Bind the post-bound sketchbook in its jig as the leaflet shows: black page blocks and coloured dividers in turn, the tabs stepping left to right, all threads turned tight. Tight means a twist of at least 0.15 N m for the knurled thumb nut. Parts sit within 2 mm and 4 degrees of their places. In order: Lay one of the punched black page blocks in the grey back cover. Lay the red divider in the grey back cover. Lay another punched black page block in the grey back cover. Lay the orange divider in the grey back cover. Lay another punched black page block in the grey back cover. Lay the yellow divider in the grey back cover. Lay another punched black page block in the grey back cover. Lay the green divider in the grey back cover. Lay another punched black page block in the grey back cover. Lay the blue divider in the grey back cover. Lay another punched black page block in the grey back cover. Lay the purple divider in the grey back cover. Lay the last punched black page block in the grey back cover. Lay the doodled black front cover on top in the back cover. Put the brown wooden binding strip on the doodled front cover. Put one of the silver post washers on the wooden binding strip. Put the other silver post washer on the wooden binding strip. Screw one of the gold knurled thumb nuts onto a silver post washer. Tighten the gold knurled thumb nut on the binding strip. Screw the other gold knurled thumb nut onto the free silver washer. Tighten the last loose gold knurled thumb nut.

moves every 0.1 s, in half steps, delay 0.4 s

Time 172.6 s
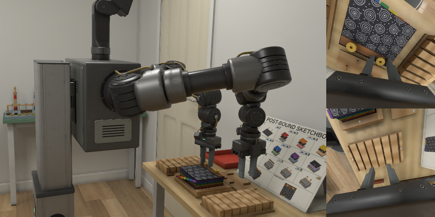C510 R577610531500600501592500540034e570513476 L551622595500600500430501571034e514529637

L498502501498378501500e499500503
L500500500498376501500e499500503
L500500500500376500500e500498500
L500500500501394502480e501498497
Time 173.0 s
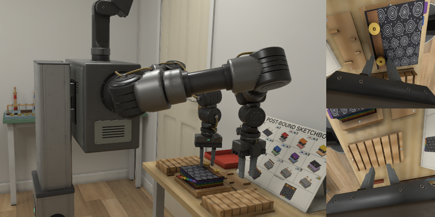C510 R577610531500600501592500540034e570513476 L551622595500600500401500489034e514529637

L500498500500476500500
L498500501500566500500
L498500501500614500500e501470488
L498498501500626500500
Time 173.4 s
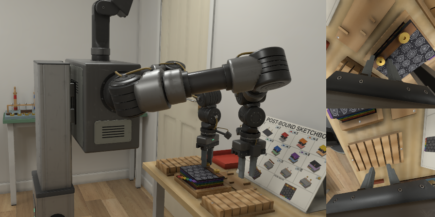C510 R577610531500600500592500540034e570513476 L551623595500600500446500416034e514529637

L498500501500624500500
L498500501500624500500e501470484
L500500500499622498500
L500500500501622497500
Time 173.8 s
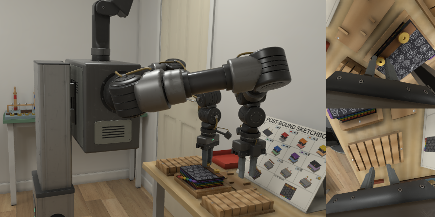C510 R577610531500600500592500540034e570513476 L551623595500600500428500431024e514526636

L500500500501622497500
L500498500499622498500
L500498500500624500500e499490494
L500498500499624498500e500502500
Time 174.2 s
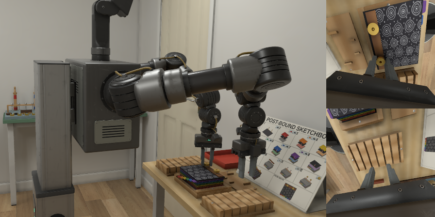C510 R577610531500600501592500540034e570513476 L551623595500600499401500514024e514520632

L500500500499624498500e499500503
L500500500499624498500e500504504
L500498500499624498500e500504504
L500498500499622498500e500500500
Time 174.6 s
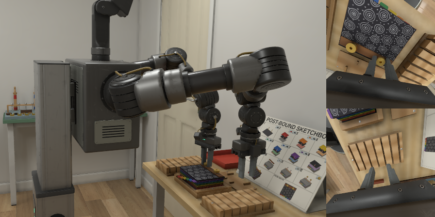C510 R577610531500600500592500540034e570513476 L551623595500600500439500579024e514516629

L500498500499624498500e500500500
L500498500500624500500e500500500
L500500500500624500500e500500500
L499500498499622498500e500500500
